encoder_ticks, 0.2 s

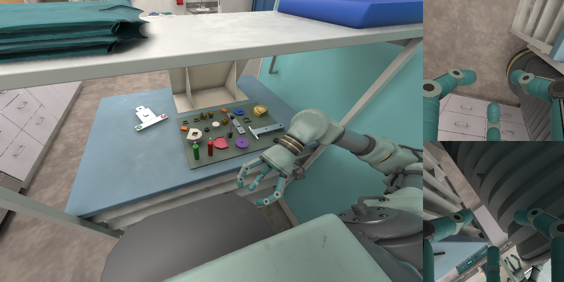R joints 22 72 -21 140 -84 89 83, 227 -185 64, -28 72 -64, -45 48 75, 59, tips 0 -38 147, 32 19 146, -32 18 146. L joints 131 92 -103 111 -149 158 -91, 301 519 157, 0 0 -100, 72 -70 0, 50, tips 0 33 147, 29 -16 147, -29 -16 147. Torso joints 303. Base. Head -18 48. Camera 98 -23 466, 64 -20 -74, -30 -95 0
2296,2868,1811,3638,1093,3056,2990,59,0,-38,147,32,19,146,-32,18,146,3536,3089,881,3308,349,3849,1007,50,0,33,147,29,-16,147,-29,-16,147,303,0,0,2048,1849,2593

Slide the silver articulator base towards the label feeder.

2399,2747,1701,3664,987,3131,3047,70,0,-43,147,38,21,146,-38,21,146,3536,3089,880,3307,350,3848,1008,50,0,33,147,28,-16,147,-28,-16,147,303,0,0,2048,1849,2593
